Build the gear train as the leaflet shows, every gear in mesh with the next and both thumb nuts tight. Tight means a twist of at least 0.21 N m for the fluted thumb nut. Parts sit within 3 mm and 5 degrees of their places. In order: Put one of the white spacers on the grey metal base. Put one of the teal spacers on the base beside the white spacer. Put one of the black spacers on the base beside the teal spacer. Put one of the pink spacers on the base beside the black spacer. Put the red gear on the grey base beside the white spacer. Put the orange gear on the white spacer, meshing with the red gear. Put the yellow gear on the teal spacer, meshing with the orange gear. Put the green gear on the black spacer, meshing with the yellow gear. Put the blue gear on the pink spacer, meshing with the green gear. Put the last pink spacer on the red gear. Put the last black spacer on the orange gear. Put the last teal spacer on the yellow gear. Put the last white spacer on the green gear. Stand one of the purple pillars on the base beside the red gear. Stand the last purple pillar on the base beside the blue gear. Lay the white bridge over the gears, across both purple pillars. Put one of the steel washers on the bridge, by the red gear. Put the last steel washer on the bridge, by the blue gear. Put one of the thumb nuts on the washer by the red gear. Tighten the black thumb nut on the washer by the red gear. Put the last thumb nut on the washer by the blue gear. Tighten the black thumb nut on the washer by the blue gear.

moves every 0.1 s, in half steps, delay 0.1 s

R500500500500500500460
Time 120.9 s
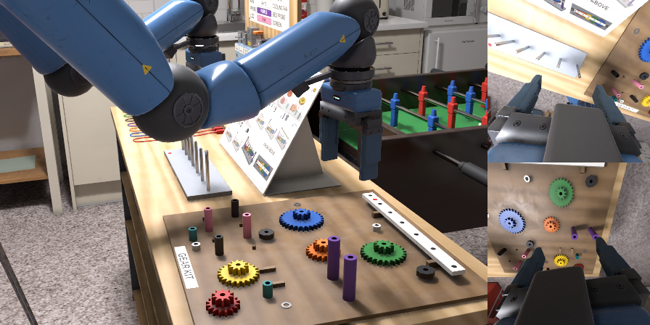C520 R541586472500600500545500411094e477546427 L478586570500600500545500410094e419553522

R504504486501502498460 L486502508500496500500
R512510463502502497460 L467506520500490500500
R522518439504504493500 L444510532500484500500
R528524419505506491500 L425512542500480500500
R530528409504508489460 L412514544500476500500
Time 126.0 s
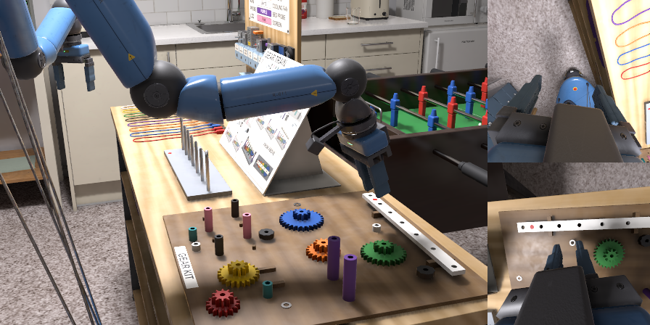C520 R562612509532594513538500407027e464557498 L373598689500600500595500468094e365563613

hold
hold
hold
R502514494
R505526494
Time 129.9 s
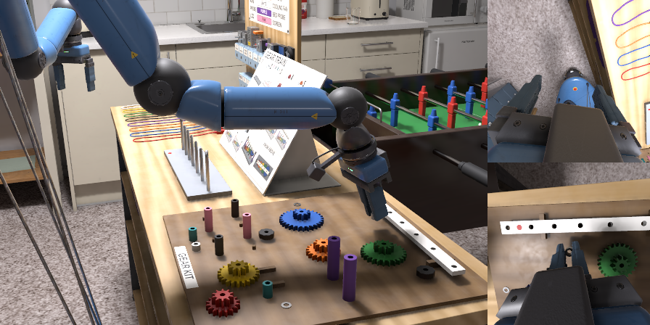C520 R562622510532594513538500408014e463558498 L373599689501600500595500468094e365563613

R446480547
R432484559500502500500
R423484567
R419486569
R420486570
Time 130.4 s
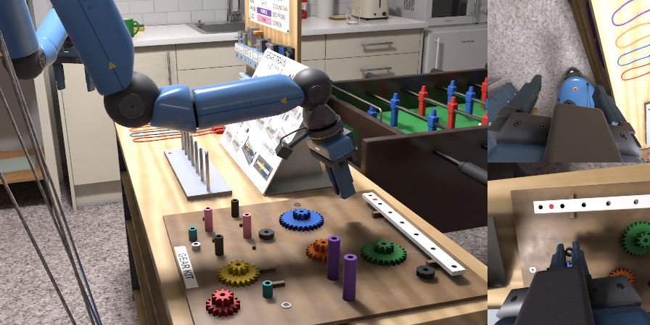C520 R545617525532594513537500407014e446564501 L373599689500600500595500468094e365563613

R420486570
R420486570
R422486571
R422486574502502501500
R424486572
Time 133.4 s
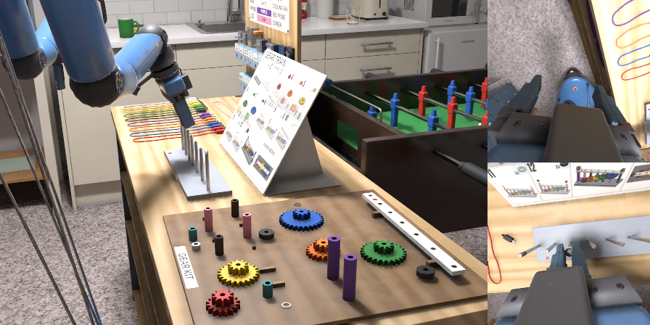C520 R464608615532594512535500406014e429560530 L372599689501600500595499468094e365563613

R500544500
R500560500
R500568500
R498568499
R498550499
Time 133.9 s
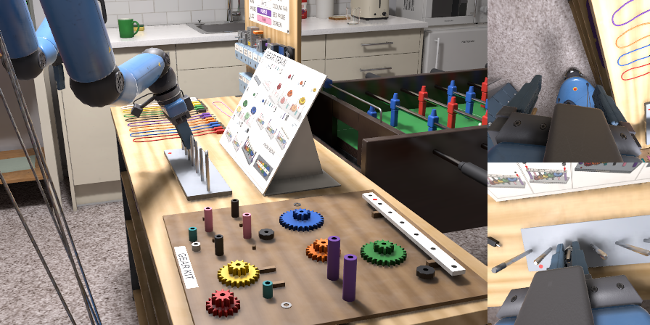C520 R464623615532594511535500406014e429560530 L372599689501600500595500468094e365563613

R500530500
R500514500
R500504500
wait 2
R498500499500500500515
R498500499500500500510
hold
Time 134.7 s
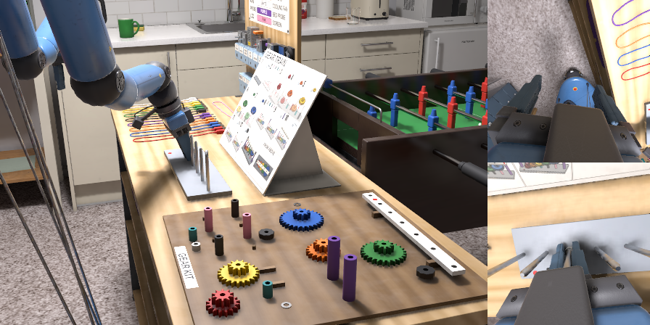C520 R464629615532594512535500406014e429560530 L372599689501600500595500468094e365563613

hold
R500500500
hold
R502484501
R500460500
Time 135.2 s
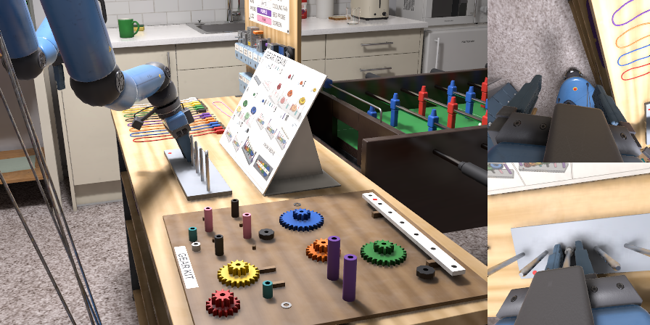C520 R464629615532594512535500406024e429560530 L372599689501600500595499468094e365563613

R500432500
R501410498
R504412495
R506432489
R514456478498496499500
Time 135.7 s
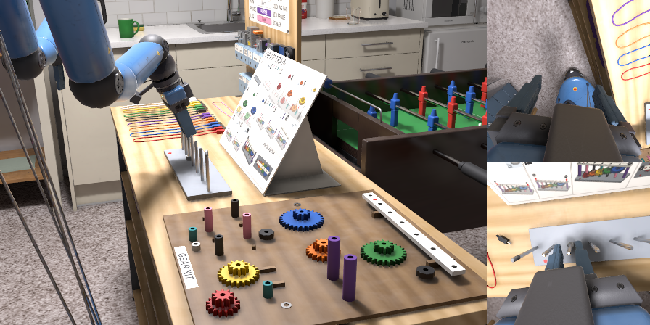C520 R464609614532594512535501406024e429561529 L372599689501600500595499468094e365563613

R524474463498492499500
R537484443500490500500
R548490421500488500500
R553492409500486500500
R553494405500484500500
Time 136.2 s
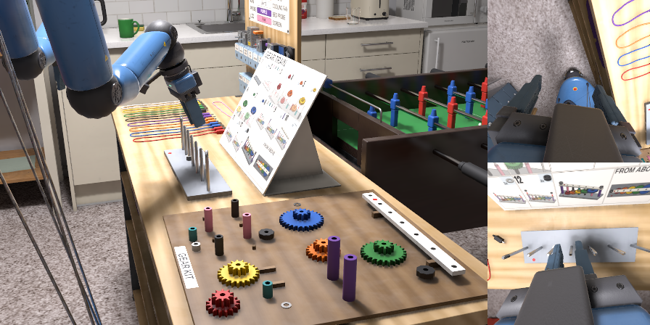C520 R472603602531594515542500409024e430564518 L372599689501600500595499468094e365563613

R552496404500484500500
R549496404498484499500
R546494402498484499500
R544496400498484499500
R543500399500486500500
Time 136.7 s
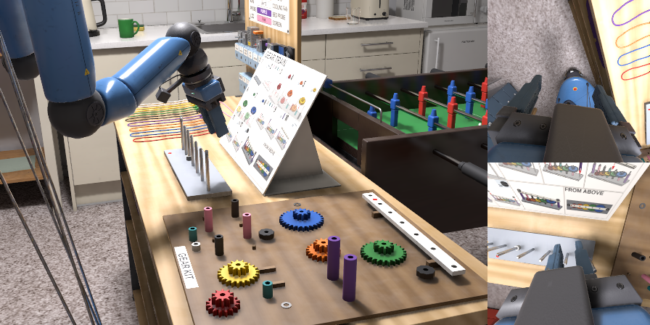C520 R486601575528594520556500417024e426567500 L373599689501600500595499468094e365563613

R540508399500486500500
R536514399498484499500
R534516397498484499500
R532516396498484499500
R530516396498484499500
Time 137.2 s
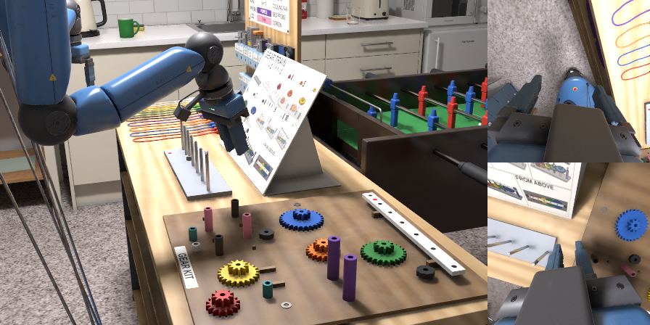C520 R497604547525594524568501427024e416567491 L373599689501600500595499468094e365563613

R528516395498486499500
R526518394498486499500
R522518393497484500500
R519518393499484502500
R518518392500484500500
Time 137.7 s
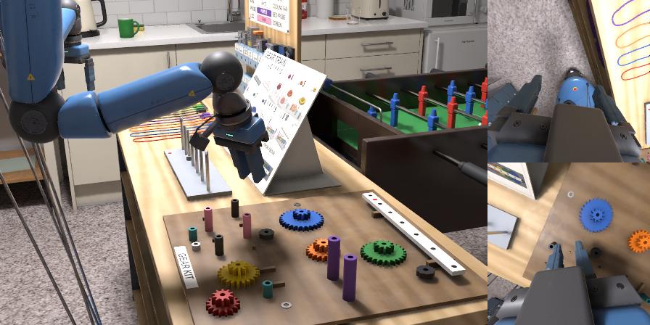C520 R504608518521594527578500438024e413567495 L372599689501600500595499468094e365563613

R516518391498484499500
R512518390497486500500
R509516391497486500500
R509516391499484502500
R506518391499484502500
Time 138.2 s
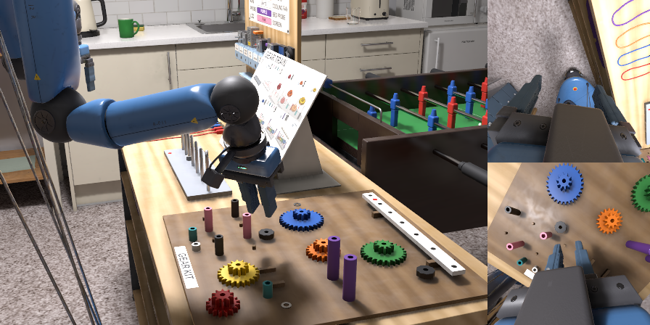C520 R507613488518594531587500450024e422567496 L372599689501600500595499468094e365563613

R502518390497484500500
R502516390497484500500
R501514404499486502500
R498510428499490502500
R499506456497494500500
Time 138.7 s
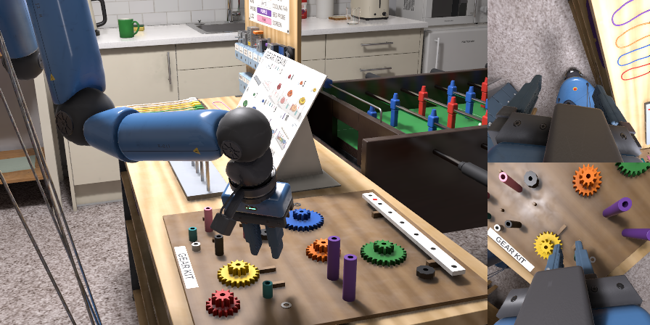C520 R508617457513593533593500464024e437566485 L373599689501600500595499468094e365563613

R499502482
R500500497499500502500
hold
hold
R503516500
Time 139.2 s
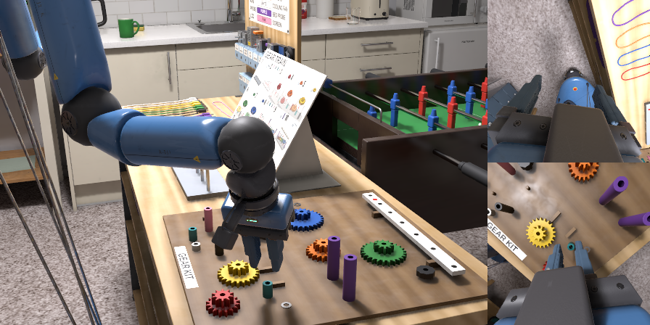C520 R508618453512594533594500466024e438565483 L372599689501600500595499468094e365563613

R503536500
R502544501
R502542501
R502532501
R500522500
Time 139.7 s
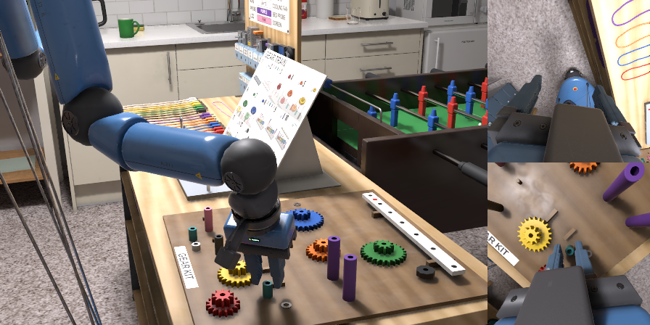C520 R508627454512594533594500466024e438565483 L373599689501600500595500468094e365563613

R498514499
R498508499
hold
hold
R500498500500500500475
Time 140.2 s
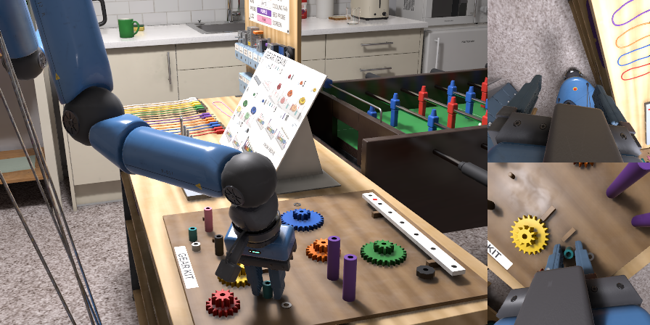C520 R508630453512594533594500466024e439565483 L373599689501600500595500468094e365563613

hold
hold
R500500500
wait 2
R500476503
R501454506
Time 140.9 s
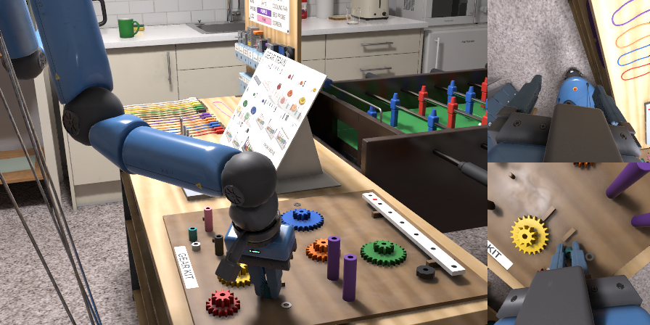C520 R508630454512594533594500466014e438565483 L373599689501600500595500468094e365563613

R500450513500502500500
R500460526500504500500
R502470547500508500500
R503478571500510500500
R504480589500514500500
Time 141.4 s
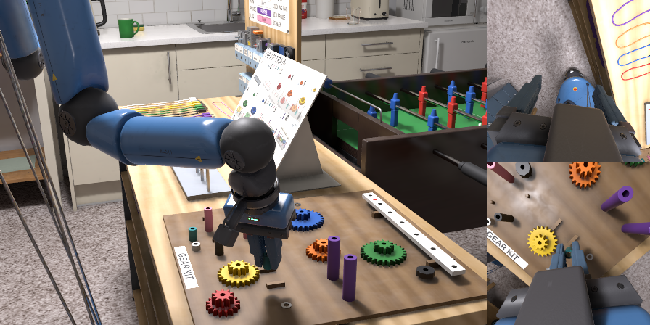C520 R509619462513594531592500461014e433566489 L372599689500600500595500468094e365563613

R502482602502516501500
R499482606503516500500
R496482606501516498500
R494482606501516498500
R491482607503516500500
